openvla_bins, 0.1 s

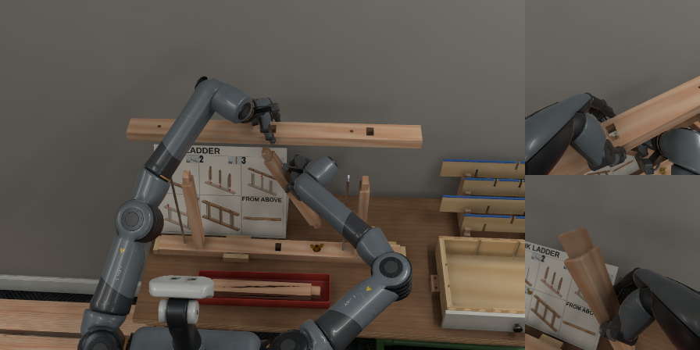R 79 19 1920, -40 58 71, 14 -73 67, 38, tips 16 19 123, 26 73 125, 6 74 125, -14 43 56. L 26 -114 1689, 35 66 66, -9 73 -68, 51, tips 17 -18 123, 27 -86 125, 6 -86 124, -14 -43 56. Base. Camera 1692, -5 -68 -73

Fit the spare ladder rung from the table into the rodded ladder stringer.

124 132 124 130 117 136 61 128 128 128 128 128 128 128 128 128 128 128 128 128 128 128 128 128 128 97 128 128 128 128 128 128 128 128 128 128 128 128 128 128 128
